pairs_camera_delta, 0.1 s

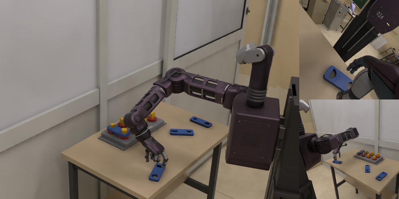R 23 252 1749, -5 89 44, 92 21 -33, 54, tips 13 6 105, 20 72 105, 5 73 105, -8 34 55, -18 32 50. Base. Camera 1051, 5 -89 -44

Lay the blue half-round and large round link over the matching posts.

position x=+7 y=+14 z=-7 rotation rx=+0.2 ry=-4.5 rz=-2.3 grip=+1 thumb thumb_x=+0 thumb_y=+0 thumb_z=+0 index index_x=+0 index_y=+1 index_z=+0 middle middle_x=+0 middle_y=+1 middle_z=+0 ring ring_x=+0 ring_y=+0 ring_z=+0 little little_x=+1 little_y=+0 little_z=-1
